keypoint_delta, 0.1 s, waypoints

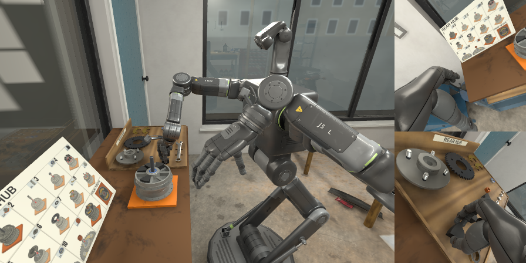R -169 582 915, -1 100 0, -43 -1 90, 27, tips 15 23 125, 24 64 126, 6 66 126, -10 40 66, -21 39 59. L 54 316 426, 0 100 1, 97 0 23, 96, tips 15 12 123, 21 -106 124, 4 -106 125, -13 -107 122, -28 -104 102. Base. Camera 617, 0 43 90, 100 0 0

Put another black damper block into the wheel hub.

R499500500495500515510501484t501513496i499496498m500495497r500500497l500500498 L500500500500501499500501498 B499500500
